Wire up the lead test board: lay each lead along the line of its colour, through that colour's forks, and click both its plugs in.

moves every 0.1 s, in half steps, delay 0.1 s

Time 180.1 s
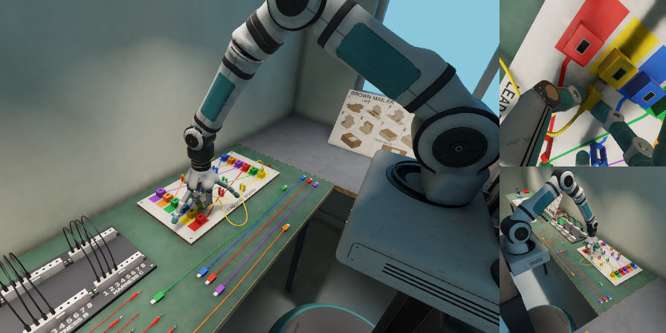C532 R468640407500600501441500581063t500492646i612464629m505518649r446575645l389464629e520493380

R495488491
R495482491
R493480489
R491482489
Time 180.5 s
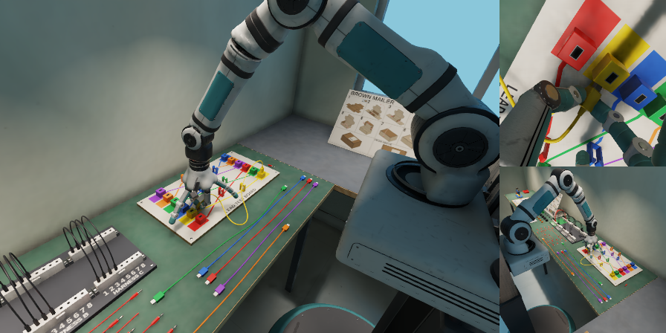C532 R466638405500600500441500581063t500492645i612464629m504518649r446575645l389464629e520492379

R491486489
R489490489
R491494489
R497496494
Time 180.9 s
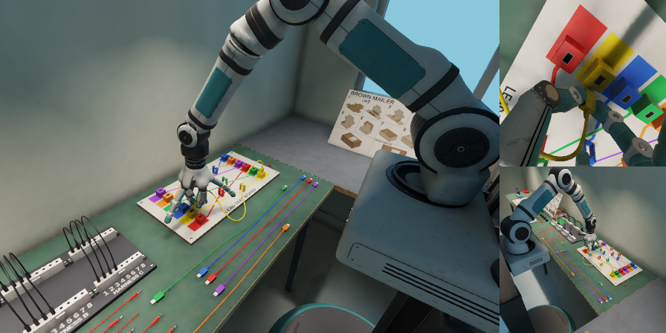C532 R464635402500600501441499581063t500493645i612464629m504518649r446575645l389464629e520491377

R500498498
R502494500500502500500
R506478505500510500500
R507462507500522502500
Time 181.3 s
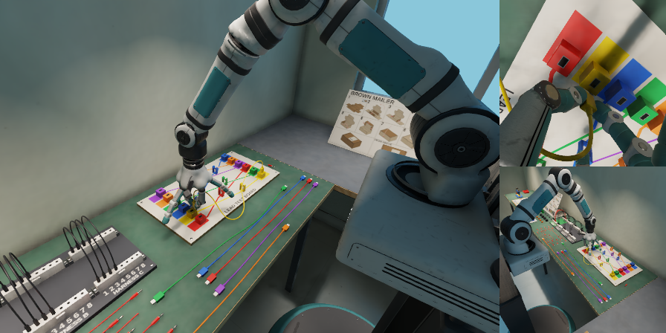C532 R463635402500600501441500581063t500493645i612464629m504519649r446575645l389464629e520491376

R507466507504544502500
R506480503506566503500
R502488500506576503500
R502488500508576503500
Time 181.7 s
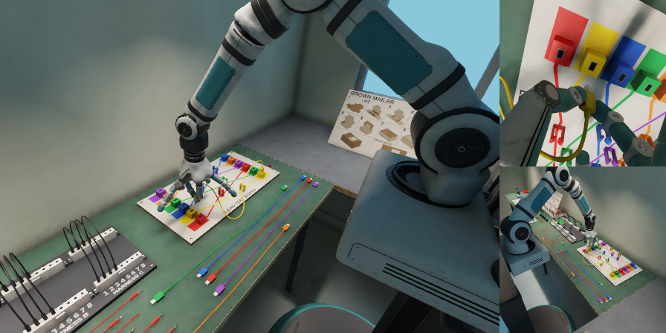C532 R464629403499600503470497595063t500493645i612464629m504519649r446575645l389464629e523486375

R502488500508576503500
R500488500508576501500
R496492500508576499500
R494496497506574499500
